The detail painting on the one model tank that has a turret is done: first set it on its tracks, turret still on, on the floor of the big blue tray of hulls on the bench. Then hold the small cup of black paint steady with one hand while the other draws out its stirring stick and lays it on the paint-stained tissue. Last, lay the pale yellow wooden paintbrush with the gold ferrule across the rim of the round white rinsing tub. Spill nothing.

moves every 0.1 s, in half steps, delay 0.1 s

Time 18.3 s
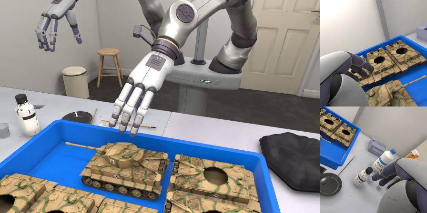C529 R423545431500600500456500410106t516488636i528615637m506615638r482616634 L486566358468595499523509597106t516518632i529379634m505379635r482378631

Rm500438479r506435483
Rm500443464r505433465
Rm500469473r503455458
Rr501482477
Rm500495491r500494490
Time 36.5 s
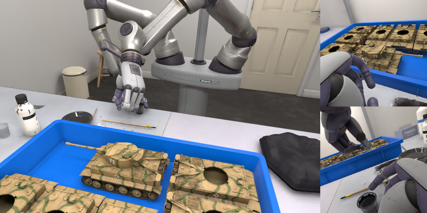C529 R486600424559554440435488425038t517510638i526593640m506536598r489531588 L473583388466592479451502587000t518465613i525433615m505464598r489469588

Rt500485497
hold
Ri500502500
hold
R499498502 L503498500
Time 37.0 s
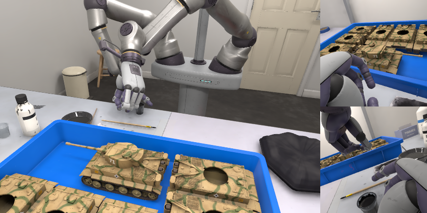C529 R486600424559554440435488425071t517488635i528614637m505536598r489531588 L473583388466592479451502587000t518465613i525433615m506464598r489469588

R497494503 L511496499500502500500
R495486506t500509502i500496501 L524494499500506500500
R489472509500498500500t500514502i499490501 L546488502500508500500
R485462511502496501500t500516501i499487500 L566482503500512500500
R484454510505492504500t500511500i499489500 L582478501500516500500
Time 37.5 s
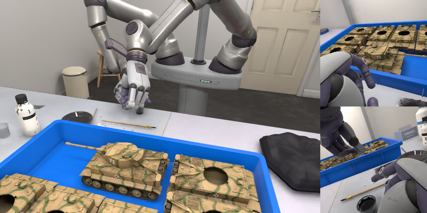C529 R484597425559554440435488425061t517495637i528609639m506536598r489531588 L479581388466592480454502589000t518465613i525433615m505464598r489469588

R485452506505488507500t500508497i499490499 L595476502500520500500
R488456495507484511500t500508491i499488489 L598474504500520500500
R489462488510484513500t500514481i499488483 L600476506502520501500
R490468484511484517500t500511482i499488478 L598476504502520501500
R490472481513484519500t500510487i499489486 L600474503501520498500
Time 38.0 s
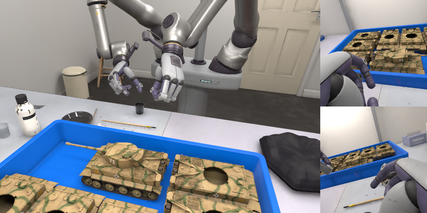C529 R481586426561561450445487418031t517515628i526589629m506536598r489531588 L503574390462591485470503595000t518465613i525433615m505464598r489469588

R492476478515486520500t500508493i499490493 L598474501501518498500
R492482475515488523500t500511496i499491498 L594476503500518500500
R493486474516492524500t500509498 L584478503500516500500
R495490472516494524500t500503499i499495499 L570482501503514500500
R495496472516496524500i499495500 L550488500503510500500
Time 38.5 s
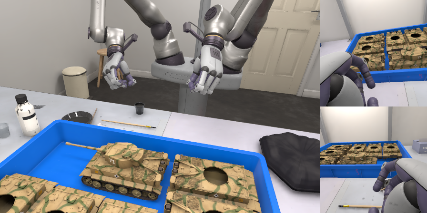C529 R478581420552578466458489410007t517531613i525573614m506536598r489531588 L529568391460591491486504599000t518465613i525433615m506464598r489469588

R495500472516498524500t500499500 L531492500500506500500
R496504473515500523500t500502500 L514496502
R498506475516502521500t500501499i500498499m500500499r500500499
R497510476516504521500t501502499i500497499m500498496r500499495
R498514475515504520500t501500500i500500499m500501500r500500501
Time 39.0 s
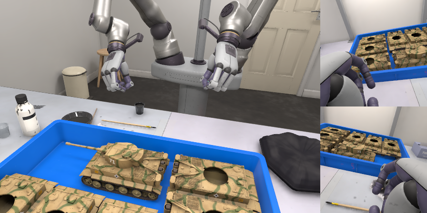C529 R476582414534592479461494408003t517533613i525568614m506536598r489531588 L536566391460591494492503600000t518465613i525433615m506464598r489469588

R496518473515504520500t500501501i500502501m500501502r500500502
R498520475516506521500i500502501
R499522476516506521500m500500501
R501526477513506522500
R500534482513506522500
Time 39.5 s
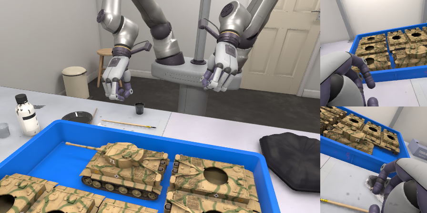C529 R475588408515598492457499410002t517534613i525568614m506536599r489530588 L536566391460591494491503600000t518465613i525433615m505464598r489469588

R500536484510506519500
R501536490507504514500
R501534493504502508500
R501526496502502504500
R500518500
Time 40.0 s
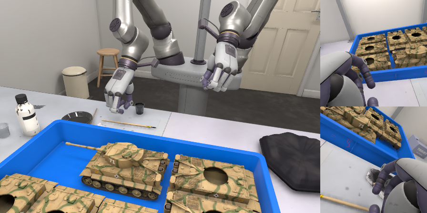C529 R474597404501600500454500411002t517534613i525568614m506536599r489530588 L536566391460591494491503600000t518465613i525433615m506464598r489469588

R500508500
hold
hold
hold
R502504501
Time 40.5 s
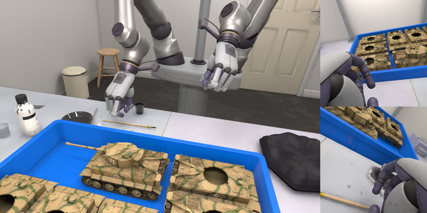C529 R474599404500600500453500412002t517534613i525568614m505536599r489530588 L536566391460591494492503600000t518465613i525433615m505464598r489469588

R500510503
R499518502
R499524502
R500524500
R500522500
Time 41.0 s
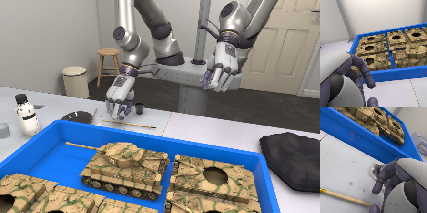C529 R474603405500600500453500412002t517534613i525568614m506536599r489530588 L536566391460591494492503600000t518465613i525433615m505464598r489469588

R500516500
R500510500
R500504500
hold
hold
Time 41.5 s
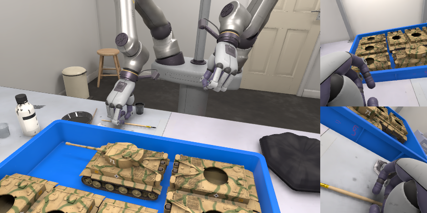C529 R474607405500600500453500412002t517534613i525568614m506536599r489530588 L536566391460591494492503600000t518465613i525433615m506464598r489469588

R500502500
R500506500
R500508500
R500510500
R500510500
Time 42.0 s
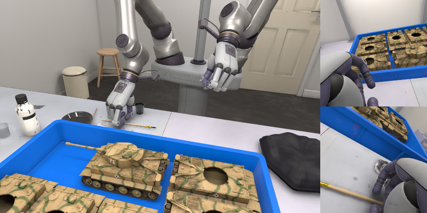C529 R474608405500600500453500412002t517534613i525568614m505536599r489530588 L536566391460591494492503600000t518465613i525433615m506464598r489469588

R500510500
R500510500
R500500500
hold
hold
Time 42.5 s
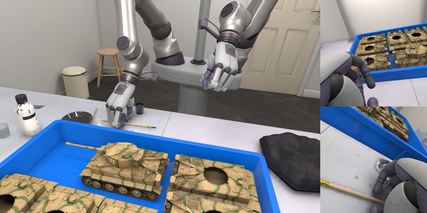C529 R474609405500600500453500412002t517534613i525568614m505536599r489530588 L536566391460591494492503600000t518465613i525433615m505464598r489469588

hold
hold
hold
Rt500504500i500497501
Rt500505500i500495500
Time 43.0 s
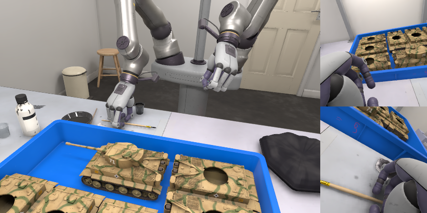C529 R474609405500600500453500412002t517534613i525568614m506536599r489530588 L536566391460591494492503600000t518465613i525433615m505464598r489469588

hold
Ri500495500
Rt500502500i500495500
Ri500495500
R502502501t500503500i500495500
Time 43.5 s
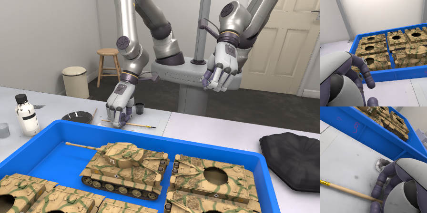C529 R474609405500600500453500412000t517539613i524561614m505536599r489530588 L536566391460591494492503600000t518465613i525433615m505464598r489469588

Rt500503499
R500502500t500499499i500500499
Rt501501498i500499498m500499497r500500497
Rm500498495r500498495
R500502500t501503499i500498500m500498495
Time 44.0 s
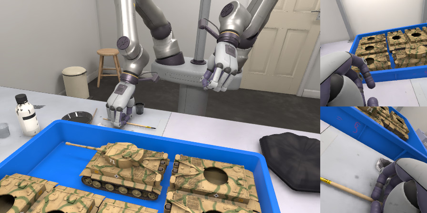C529 R474609405500600500453500412000t517540612i524557613m506536598r489530588 L536566391460591494492503600000t518465613i525433615m505464598r489469588

Rt500502499i500498500m500498495r500499495
Rm500498495r500499495
Rm500498495r500499495
R500500500m500498495r500499495
Rm500499495r500499495
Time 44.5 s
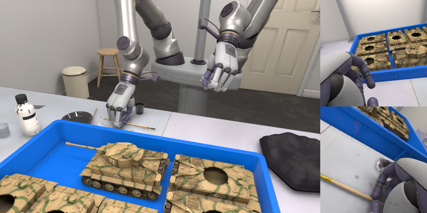C529 R474609405500600500453500412000t518541613i524557613m506533590r489528579 L536566391460591494492503600000t518465613i525433615m505464598r489469588

R500496500
R498490499m500500497r500501497
R496482499t500502498m500500497r500501498
R490474499
R482464500
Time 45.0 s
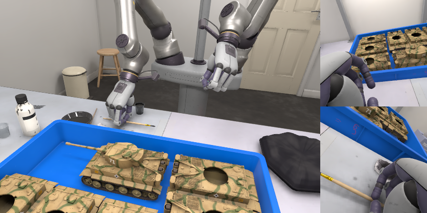C529 R474607405500600500453500412000t518541613i524557613m505532583r489528573 L536566391460591494492503600000t518465613i525433615m505464598r489469588

R466454497500502500500
R450450494500506500500
R431456495500510500500
R419466494500512500500
R410478492500512500500
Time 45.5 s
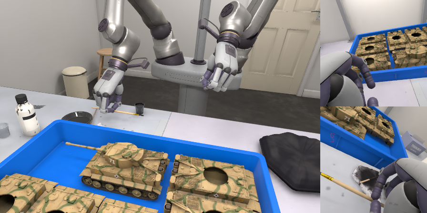C529 R463595404500600500449500414000t518541613i524557613m506532582r489528573 L536566391460591494492503600000t518465613i525433615m505464598r489469588

R406488491500512500500
R407500492500512500500
R419508494500510500500
R436514496499506502500
R451516496499504502500
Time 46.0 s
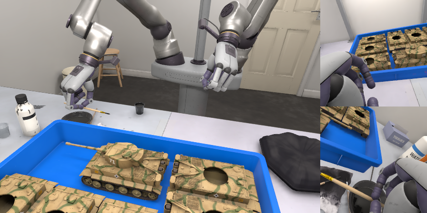C529 R439593402500600501440501420000t518541613i524557613m505532582r489528573 L536566391460591494492503600000t518465613i525433615m506464598r489469588

R471514497
R487510500
R496504499
hold
hold
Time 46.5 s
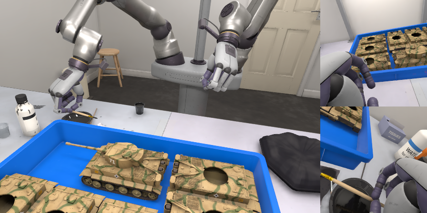C529 R431596401500600501439500421000t518541613i524557613m506532582r489528573 L536566391460591494492503600000t518465613i525433615m506464598r489469588

R500500500
R500502500
R500506500
R502510501
R502514501
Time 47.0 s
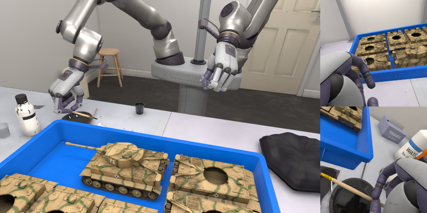C529 R432597401500600500439500421000t518541613i524557613m505532582r489528573 L536566391460591494492503600000t518465613i525433615m505464598r489469588

R502516501
R502516501
R502512501
R500510500
hold
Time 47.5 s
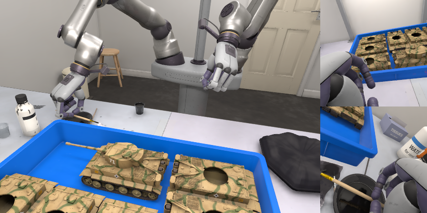C529 R432601401500600500439500421000t518541613i524557613m505532582r489528573 L536566391460591494492503600000t518465613i525433615m506464598r489469588

R500502500
hold
hold
Rt500501499i500499500
Rt501500500i500500501
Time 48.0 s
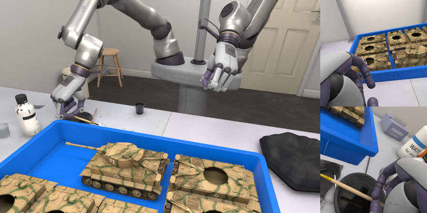C529 R432602401500600500439500421000t518541613i524557613m506532582r489528573 L536566391460591494492503600000t518465613i525433615m505464598r489469588

Rt500499500i500501500
Rt500498501i500502500
Rt500497501i500503499
Rt500497500i501504500m500500501r500500501
Rt500494500i501508500m500502508r500501507
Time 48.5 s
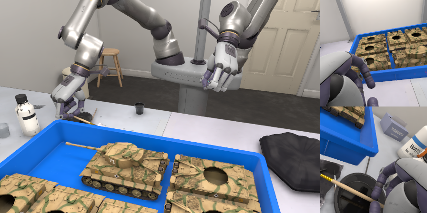C529 R432601401500600500439500421000t518539614i524559613m505532582r489528573 L536566391460591494492503600000t518465613i525433615m506464598r489469588

Rt500496500i501507501m500503510r500502510
Rt499498499m500503510r500502510
Rm500503508r500501508
Rm500502506r500501505
R500494500
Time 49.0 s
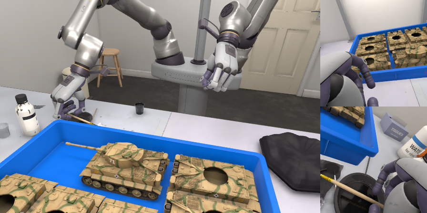C529 R432602401500600500439500421000t517535613i525567614m506535595r489530585 L536566391460591494492503600000t518465613i525433615m505464598r489469588

R500484500
R500472500m500500501r500500501
R502458504t500494501i500506500
R507442511t500490502i501511500
R513428524t500491502i501510500
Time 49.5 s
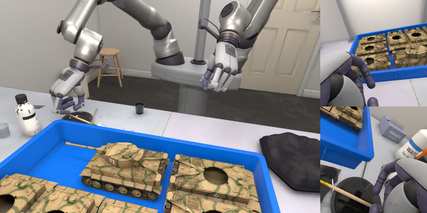C529 R432596402500600500439500421003t517533613i525569614m506536598r489531588 L536566391460591494492503600000t518465613i525433615m505464598r489469588

R521422541
R526426550
R529436553
R525452547
R517468533
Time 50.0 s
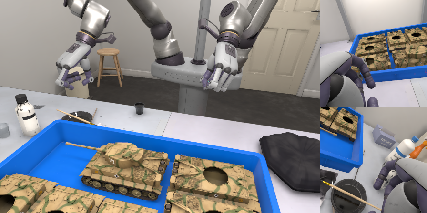C529 R437576412499600500439499421017t517524615i526579614m506536598r489531588 L536566391460591494492503600000t518465613i525433615m506464598r489469588

R509484518
hold
hold
hold
R500500500
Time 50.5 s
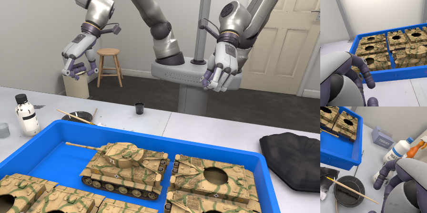C529 R440572417500600500439500421017t517524615i526579614m505536598r489531588 L536566391460591494492503600000t518465613i525433615m505464598r489469588

hold
hold
hold
hold
hold
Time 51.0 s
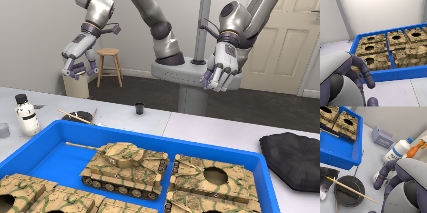C529 R440572417500600500439500421017t517524615i526579614m506536598r489531588 L536566391460591494492503600000t518465613i525433615m505464598r489469588

hold
hold
hold
hold
hold
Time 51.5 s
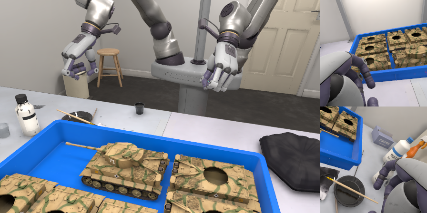C529 R440572417500600500439500421017t517524615i526579614m506536598r489531588 L536566391460591494492503600000t518465613i525433615m506464598r489469588

hold
hold
hold
hold
hold
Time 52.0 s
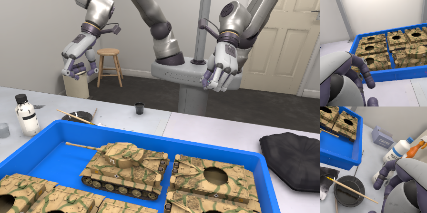C529 R440572417500600500439500421017t517524615i526579614m506536598r489531588 L536566391460591494492503600000t518465613i525433615m506464598r489469588

done
